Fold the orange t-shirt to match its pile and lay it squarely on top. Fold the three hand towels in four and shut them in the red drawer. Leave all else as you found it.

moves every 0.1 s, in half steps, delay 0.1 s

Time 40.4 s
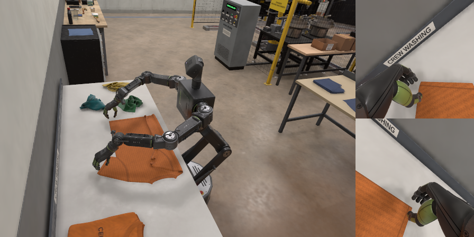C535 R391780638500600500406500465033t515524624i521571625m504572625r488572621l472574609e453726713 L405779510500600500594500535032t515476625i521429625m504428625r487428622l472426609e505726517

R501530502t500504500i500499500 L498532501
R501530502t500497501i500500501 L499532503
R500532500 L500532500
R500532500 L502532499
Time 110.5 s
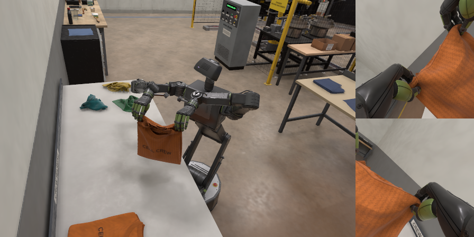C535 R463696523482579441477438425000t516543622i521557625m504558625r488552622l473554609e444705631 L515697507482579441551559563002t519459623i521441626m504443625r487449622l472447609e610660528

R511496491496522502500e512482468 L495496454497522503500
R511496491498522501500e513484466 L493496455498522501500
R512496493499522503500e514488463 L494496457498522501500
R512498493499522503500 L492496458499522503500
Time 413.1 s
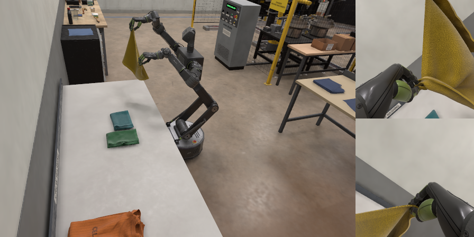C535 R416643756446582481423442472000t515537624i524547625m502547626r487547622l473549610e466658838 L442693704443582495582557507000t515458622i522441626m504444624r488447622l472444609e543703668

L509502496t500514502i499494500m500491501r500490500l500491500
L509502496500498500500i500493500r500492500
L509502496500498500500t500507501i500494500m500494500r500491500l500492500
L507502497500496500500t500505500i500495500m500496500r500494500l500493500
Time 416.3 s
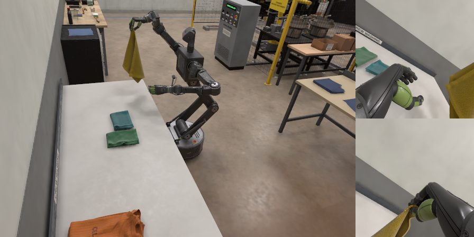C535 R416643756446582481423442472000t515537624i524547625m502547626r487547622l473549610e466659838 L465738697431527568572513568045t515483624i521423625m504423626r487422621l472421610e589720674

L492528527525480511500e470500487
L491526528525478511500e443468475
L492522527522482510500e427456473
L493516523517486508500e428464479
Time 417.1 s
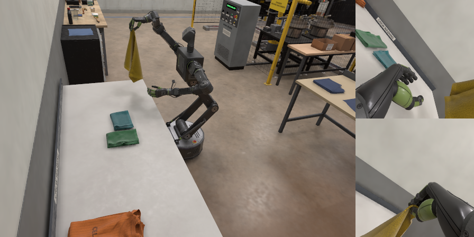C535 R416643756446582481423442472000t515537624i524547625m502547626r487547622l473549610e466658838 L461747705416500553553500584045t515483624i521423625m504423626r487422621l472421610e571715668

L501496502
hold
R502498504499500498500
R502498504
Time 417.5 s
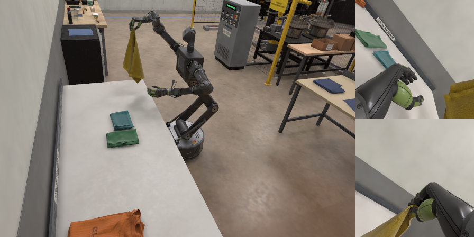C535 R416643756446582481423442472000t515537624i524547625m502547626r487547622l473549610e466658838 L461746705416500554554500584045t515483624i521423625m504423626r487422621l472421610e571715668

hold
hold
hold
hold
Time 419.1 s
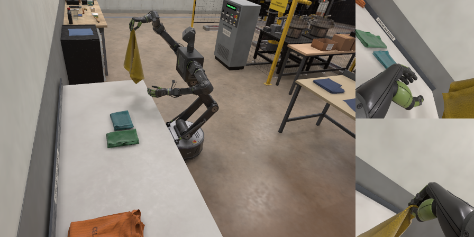C535 R416643756446582480423443472000t515537624i524547625m502547626r487547622l473549610e466658838 L461746705416500554554500584045t515483624i521423625m504423626r487422621l472421610e571715668

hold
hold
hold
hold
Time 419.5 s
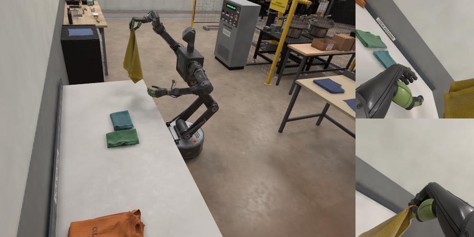C535 R416643756446582480423443472000t515537624i524547625m502547626r487547622l473549610e466658838 L461746705416500554554500584045t515483624i521423625m504423626r487422621l472421610e571715668

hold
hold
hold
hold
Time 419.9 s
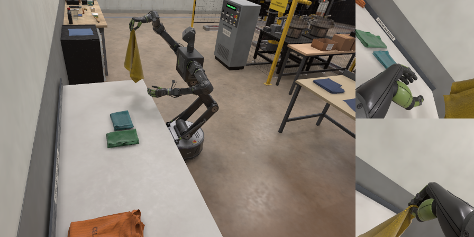C535 R416643756446582480423443472000t515537624i524547625m502547626r487547622l473549610e466658838 L461746705416500554554500584045t515483624i521423625m504423626r487422621l472421610e571715668

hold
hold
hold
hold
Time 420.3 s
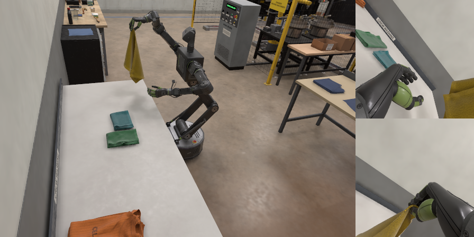C535 R416643756446582480423443472000t515537624i524547625m502547626r487547622l473549610e466658838 L461746705416500554554500584045t515483624i521423625m504423626r487422621l472421610e571715668

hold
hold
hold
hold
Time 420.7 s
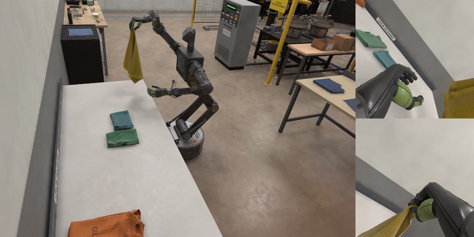C535 R416643756446582480423443472000t515537624i524547625m502547626r487547622l473549610e466658838 L461746705416500554554500584045t515483624i521423625m504423626r487422621l472421610e571715668

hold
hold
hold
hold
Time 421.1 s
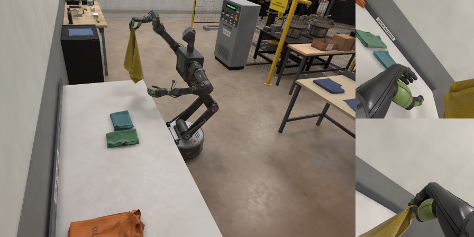C535 R416643756446582480423443472000t515537624i524547625m502547626r487547622l473549610e466658838 L461746705416500554554500584045t515483624i521423625m504423626r487422621l472421610e571715668

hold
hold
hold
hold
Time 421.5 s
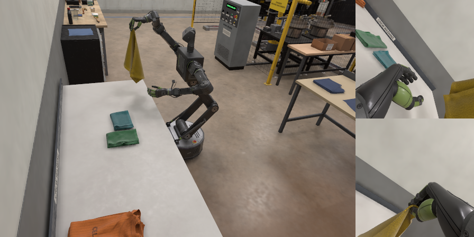C535 R416643756446582480423443472000t515537624i524547625m502547626r487547622l473549610e466658838 L461746705416500554554500584045t515483624i521423625m504423626r487422621l472421610e571715668

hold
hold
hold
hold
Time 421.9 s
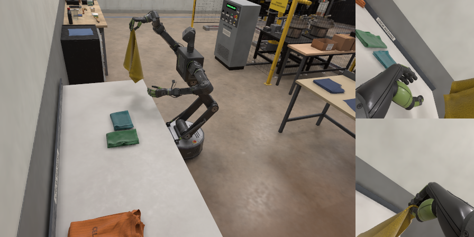C535 R416643756446582480423443472000t515537624i524547625m502547626r487547622l473549610e466658838 L461746705416500554554500584045t515483624i521423625m504423626r487422621l472421610e571715668

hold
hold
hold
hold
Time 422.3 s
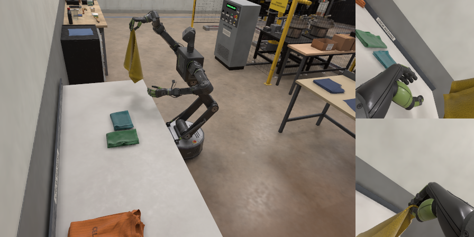C535 R416643756446582480423443472000t515537624i524547625m502547626r487547622l473549610e466658838 L461746705416500554554500584045t515483624i521423625m504423626r487422621l472421610e571715668

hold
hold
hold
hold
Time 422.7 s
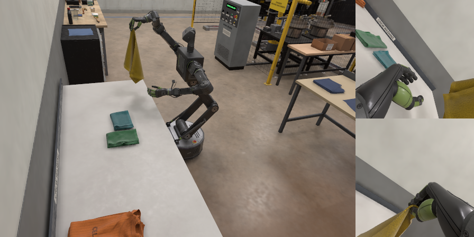C535 R416643756446582480423443472000t515537624i524547625m502547626r487547622l473549610e466658838 L461746705416500554554500584045t515483624i521423625m504423626r487422621l472421610e571715668

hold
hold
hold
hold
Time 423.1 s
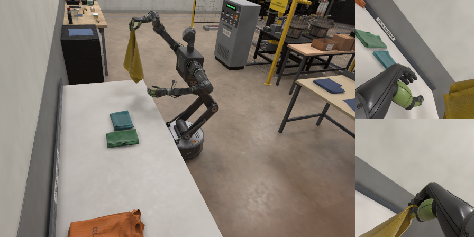C535 R416643756446582480423443472000t515537624i524547625m502547626r487547622l473549610e466658838 L461746705416500554554500584045t515483624i521423625m504423626r487422621l472421610e571715668

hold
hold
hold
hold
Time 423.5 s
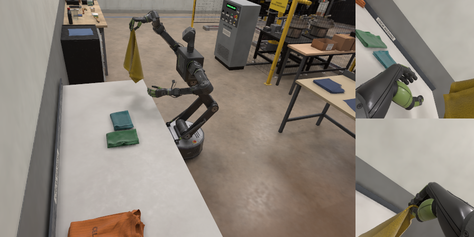C535 R416643756446582480423443472000t515537624i524547625m502547626r487547622l473549610e466658838 L461746705416500554554500584045t515483624i521423625m504423626r487422621l472421610e571715668

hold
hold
R502498505500494500500 L500498504
R502500510499488503500 L497496508
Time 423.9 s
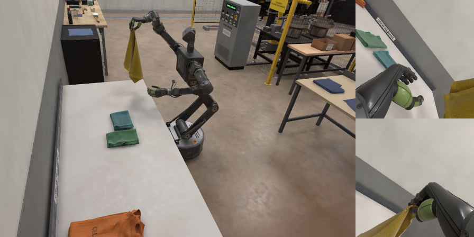C535 R416643756446582480423443472000t515537624i524547625m502547626r487547622l473549610e466658838 L461746705416500554554500584045t515483624i521423625m504423626r487422621l472421610e571715668

R500502515499482503500 L494496511500502500500
R498504516498476501500 L493496514e488500499
R498502516498472501500e481518541 L491496515500504500500e488502499
R500504515499472503500 L491496515e487500499
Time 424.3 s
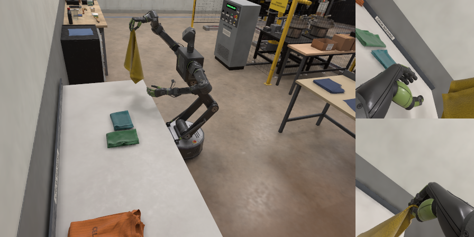C535 R416644758449581472429442461000t515537624i524547625m502547626r487547622l473549610e463661844 L459746707416500555555500584045t515483624i521423625m504423626r487422621l472421610e569714667

R503502516497472503500 L492498512500502500500e484498498
R501504517498472501500 L492496512500502500500m500501500e485500500
R499502518498472501500 L492496512500504500500e487500499
R499504518498474501500 L491496515e486500498
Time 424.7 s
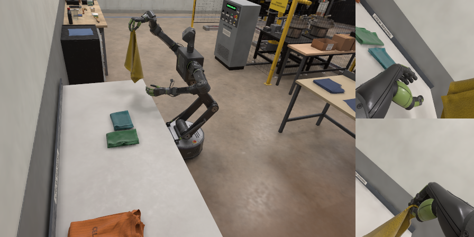C535 R416645760455580461439440448000t515537624i524547625m502547626r487547622l473549610e458666853 L457746709417500556556500583045t515483624i521423625m504423626r487422621l472421610e566714667

R499504518498474501500 L491498515500502500500
R499504518499472503500 L491496515500504500500i500501500r500501500l500501500
R499504518497472503500 L491496515t500499500
R499504518496472502500 L491496515498502501500
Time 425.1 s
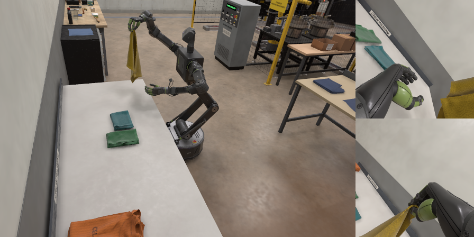C535 R415647762462579453450439438000t515537624i524547625m502547626r487547622l473549610e455673858 L455746712419500558558500581045t515483624i521423625m504424626r487422621l472421610e562714666

R499504518498472501500e488518507 L491496515498504501500e491510500
R499504518498474501500e486524513 L490496513500504500500e494514501
R499504518496474500500e484528509 L490498513500504500500e489508500
R499506518496472500500 L489498514500504500500e484500498
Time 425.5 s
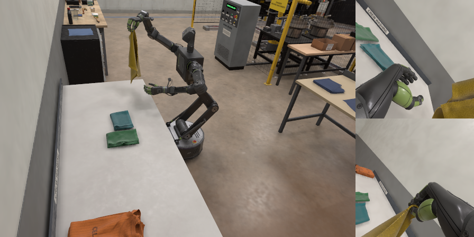C535 R415648765472578444466437430000t514537624i524547625m502546625r487547622l473549610e452678861 L453745714420500560560500580044t515483624i521424625m504424626r488423621l472421610e560716666

R495508519498472501500 L487498515500504500500e484502498
R498504521496472502500 L489496514500504500500e485502500
R500506520496474502500 L489496514500504500500e485504500
R500506520498472501500 L489496514500504500500
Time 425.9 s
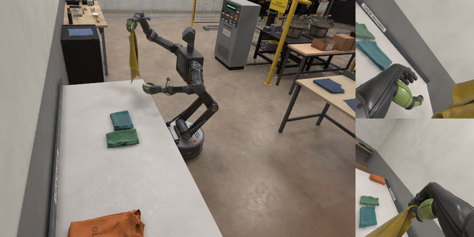C535 R415650768483577438479436426000t514537624i524547625m502546625r487547622l473549610e449684861 L450745717422500563563500578044t515483624i521424625m504424626r488423621l472421610e556716666

R499506518497472499500 L489498514500504500500
R501504517496472500500 L486496513500504500500
R499506518496474502500 L486496513500504500500
R499506518498474501500 L487496515498504501500
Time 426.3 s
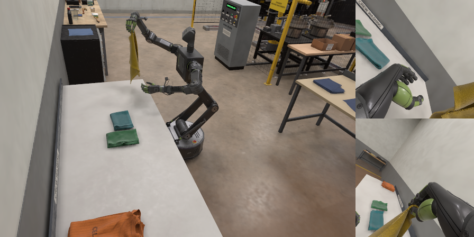C535 R415651771496575434495434425000t514537624i523547625m502546625r487547622l473549610e447688858 L447745719424500565565500576044t515483624i521424625m504424626r488423621l472421610e552716666

R500504515498478501500 L490498513498504501500
R501502513498484501500 L494498507
Ri496488495 L498496505500502500500
hold
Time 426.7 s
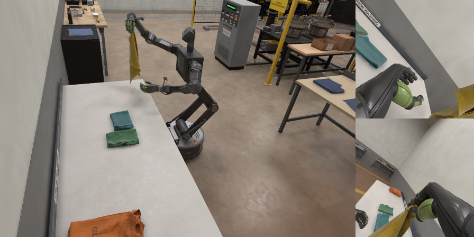C535 R414653774507574433507433426000t514537624i523547625m502546625r487547622l473549610e447688854 L444745721426500567567500574044t515483624i521424625m504424626r488423621l472421610e549716666

hold
hold
hold
hold
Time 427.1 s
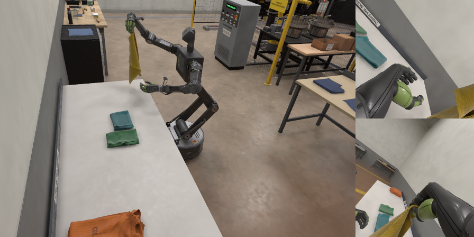C535 R414653774507574433507433426000t513538623i519548625m502546625r487547622l473549610e447688854 L444745722426500567567500574044t515483624i521424625m504424626r488423621l472421610e549716666

hold
hold
hold
hold
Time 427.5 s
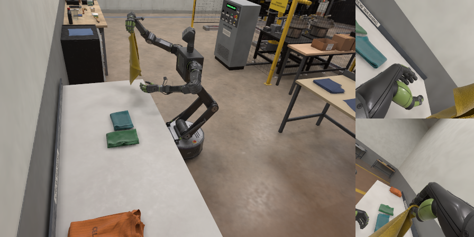C535 R414653774507574433507433426000t513538623i519548625m502546625r487547622l473549610e447688854 L444745722426500567567500574044t515483624i521424625m504424626r488423621l472421610e549716666

hold
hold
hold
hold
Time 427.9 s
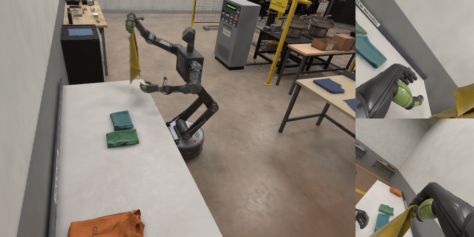C535 R414653774507574433507433426000t513538623i519548625m502546625r487547622l473549610e447688854 L444745722426500567567500574044t515483624i521424625m504424626r488423621l472421610e549716666

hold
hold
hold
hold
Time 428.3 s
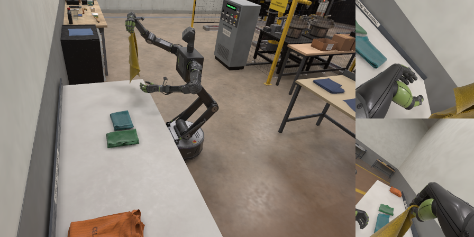C535 R414653774507574433507433426000t513538623i519548625m502546625r487547622l473549610e447688854 L444745722426500567567500574044t515483624i521424625m504424626r488423621l472421610e549716666

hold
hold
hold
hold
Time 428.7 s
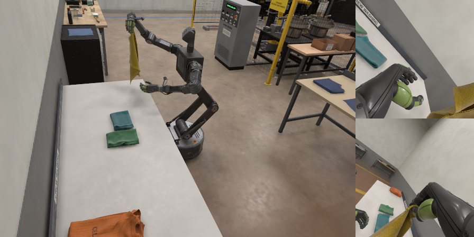C535 R414653774507574433507433426000t513538623i519548625m502546625r487547622l473549610e447688854 L444745722426500567567500574044t515483624i521424625m504424626r488423621l472421610e549716666

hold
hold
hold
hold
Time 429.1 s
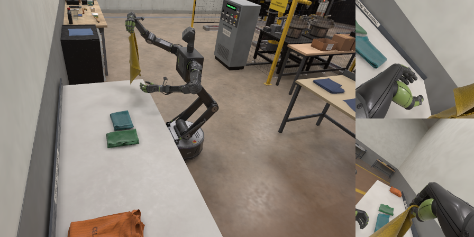C535 R414653774507574433507433426000t513538623i519548625m502546625r487547622l473549610e447688854 L444745722426500567567500574044t515483624i521424625m504424626r488423621l472421610e549716666

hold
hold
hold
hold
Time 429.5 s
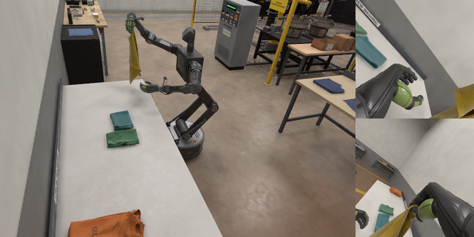C535 R414653774507574433507433426000t513538623i519548625m502546625r487547622l473549610e447688854 L444745722426500567567500574044t515483624i521424625m504424626r488423621l472421610e549716666

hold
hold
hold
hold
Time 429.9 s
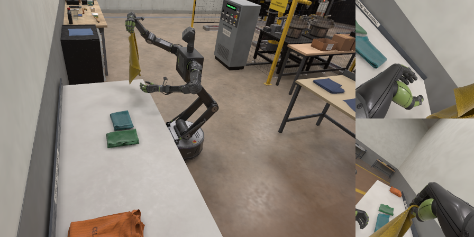C535 R414653774507574433507433426000t513538623i519548625m502546625r487547622l473549610e447688854 L444745722426500567567500574044t515483624i521424625m504424626r488423621l472421610e549716666

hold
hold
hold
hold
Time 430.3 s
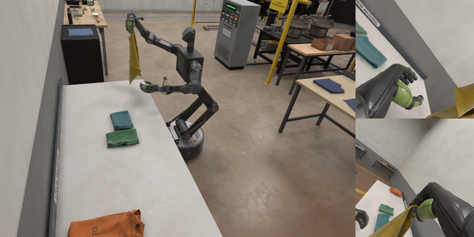C535 R414653774507574433507433426000t513538623i519548625m502546625r487547622l473549610e447688854 L444745722426500567567500574044t515483624i521424625m504424626r488423621l472421610e549716666

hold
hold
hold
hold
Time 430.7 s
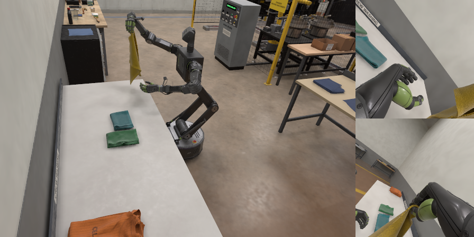C535 R414653774507574433507433426000t513538623i519548625m502546625r487547622l473549610e447688854 L444745722426500567567500574044t515483624i521424625m504424626r488423621l472421610e549716666

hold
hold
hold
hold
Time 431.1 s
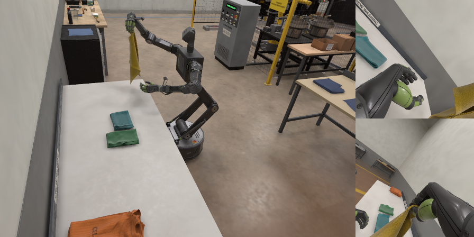C535 R414653774507574433507433426000t513538623i519548625m502546625r487547622l473549610e447688854 L444745722426500567567500574044t515483624i521424625m504424626r488423621l472421610e549716666

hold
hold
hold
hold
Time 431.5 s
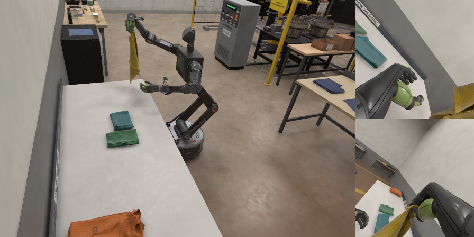C535 R414653774507574433507433426000t513538623i519548625m502546625r487547622l473549610e447688854 L444745722426500567567500574044t515483624i521424625m504424626r488423621l472421610e549716666

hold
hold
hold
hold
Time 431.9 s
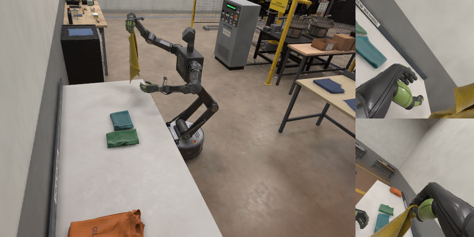C535 R414653774507574433507433426000t513538623i519548625m502546625r487547622l473549610e447688854 L444745722426500567567500574044t515483624i521424625m504424626r488423621l472421610e549716666

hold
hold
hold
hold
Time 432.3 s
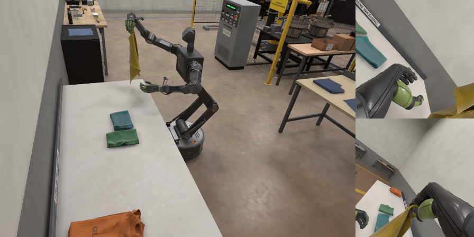C535 R414653774507574433507433426000t513538623i519548625m502546625r487547622l473549610e447688854 L444745722426500567567500574044t515483624i521424625m504424626r488423621l472421610e549716666

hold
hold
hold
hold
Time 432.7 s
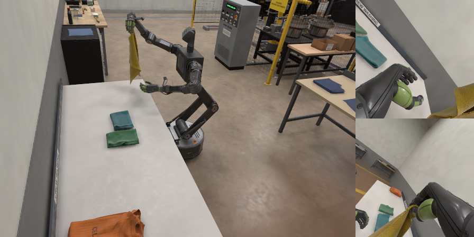C535 R414653774507574433507433426000t513538623i519548625m502546625r487547622l473549610e447688854 L444745722426500567567500574044t515483624i521424625m504424626r488423621l472421610e549716666

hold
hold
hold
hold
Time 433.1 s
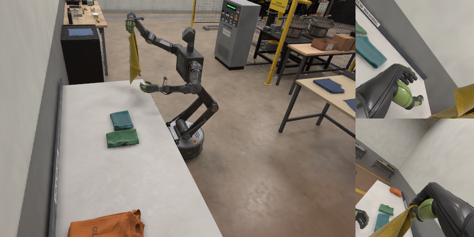C535 R414653774507574433507433426000t513538623i519548625m502546625r487547622l473549610e447688854 L444745722426500567567500574044t515483624i521424625m504424626r488423621l472421610e549716666

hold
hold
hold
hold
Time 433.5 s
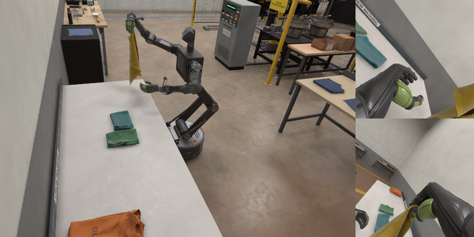C535 R414653774507574433507433426000t513538623i519548625m502546625r487547622l473549610e447688854 L444745722426500567567500574044t515483624i521424625m504424626r488423621l472421610e549716666

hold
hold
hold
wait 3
L506500513501500502500m500501500
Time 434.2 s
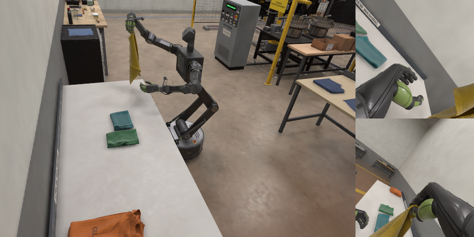C535 R414653774507574433507433426000t513538623i519548625m502546625r487547622l473549610e447688854 L444745722426500567567500574044t515483624i521424625m504424626r488423621l472421610e549716666

L511504526503502503500r500502500l500502500
L516506541504504505500t500495500i500503500m500502500
L518506551505504507500t500497500m500502500r500503500l500502500
L516508556507504506500t500494499m500502499
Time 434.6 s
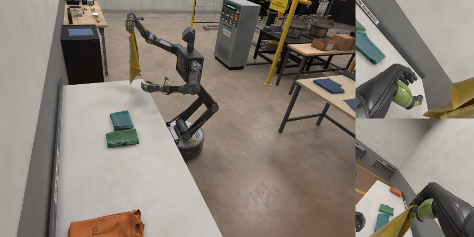C535 R414653774507574433507433426000t513538623i519548625m502546625r487547622l473549610e447688854 L446746728427497569569500573040t515480624i521426625m504425625r488425621l472423610e546718667

L511506554507504506500t500501500i499500500m500501500r500502500l500502500e452514510
L504504553507504506500t500496500i500502500m500501500
L501504552505504507500t500500501m500503500r500502500l500503500
L497504552505504507500t500495499i500503499m500502499
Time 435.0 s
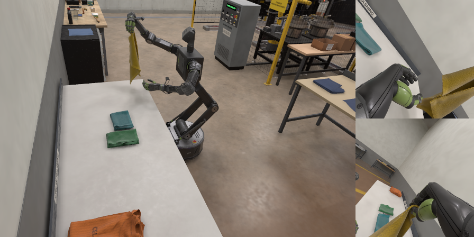C535 R414653774507574433507433426000t513538623i519548625m502546625r487547622l473549610e447688854 L448748739430490570571500571035t515477624i521428625m504427625r488427621l472425610e537721669

L493502549507506506500t499499500i500502500m500503500r500503500l500503500
L488500547508506508500t500495499i500502500m500501500r500502500
L483498547508504508500t500500501i500502501m500503501r500503500l500502500e446518526
L481500550507504506500t500495499i500502500m500501500
